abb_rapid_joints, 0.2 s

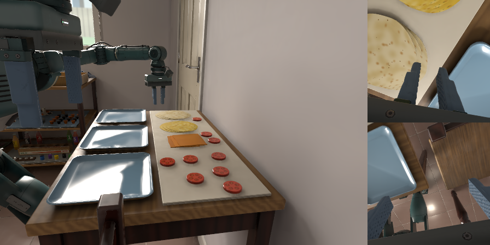R joints 134 60 -106 107 -63 105 -133, 384 -290 232, -1 0 -100, 0 -100 0, 110. L joints 106 63 -102 90 97 -92 -42, 484 384 87, 1 0 -100, -92 -38 -1, 24. Torso joints 266. Base. Camera 546 -599 310, 5 95 -31, 100 -4 3
T_ROB_R: MoveAbsJ [133.8,60.4,-106.5,107.0,-62.7,105.0,-132.9], vmax, fine, tool0;
T_ROB_R: g_MoveTo 110.0;
T_ROB_L: MoveAbsJ [105.9,63.1,-101.9,89.6,96.7,-91.8,-41.6], vmax, fine, tool0;
T_ROB_L: g_MoveTo 24.3;
Set_torso [266.1];
Set_base [0.0,0.0,0.0];

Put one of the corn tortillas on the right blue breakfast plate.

T_ROB_L: MoveAbsJ [102.7,64.8,-101.7,84.0,94.9,-89.5,-59.6], vmax, fine, tool0;
Set_base [0.0,0.1,0.0];
